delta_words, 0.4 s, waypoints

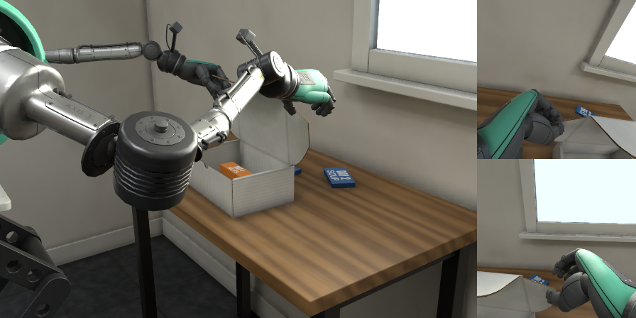R 125 270 1086, 1 74 68, 91 -29 30, 30, tips 15 24 124, 21 69 125, 4 69 125, -13 70 121, -27 72 109. L -43 310 1398, 56 61 -56, -70 0 -71, 0, tips 15 -38 124, 21 -50 125, 4 -54 124, -12 -57 121, -28 -51 109. Base. Camera 1298, -1 33 94, 100 2 0

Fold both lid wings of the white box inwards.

R right 37 down 32 near 9 tipaway 5 ccw 4 tipleft 16 open 1t500501500i500500500r500500500l500500500 L down 1 tipaway 0t503489496i500504498m500503499r500502499l500500500 B500500500
